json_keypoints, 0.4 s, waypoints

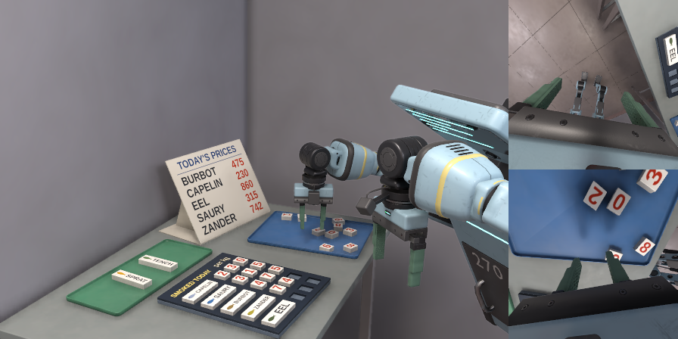R 296 -580 74, 0 0 -100, -92 39 0, 46. L 428 62 249, 0 0 -100, 0 -100 0, 110. Base. Camera 1025 956 741, -32 -90 -28, -94 33 0
{"right": {"points": [295.0, -580.1, 193.5, 326.0, -592.9, 73.7, 265.1, -567.4, 73.4]}, "left": {"points": [427.8, 61.8, 369.2, 427.9, -3.3, 249.3, 427.8, 126.7, 249.1]}, "base": [0.0, 0.0, 0.000]}

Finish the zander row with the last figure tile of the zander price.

{"right": {"points": [246.0, -643.6, 178.7, 278.6, -637.1, 58.7, 214.0, -650.4, 58.6]}, "left": {"points": [427.8, 61.8, 369.0, 427.9, -3.2, 249.0, 427.8, 126.8, 248.9]}, "base": [0.1, -0.1, 0.000]}
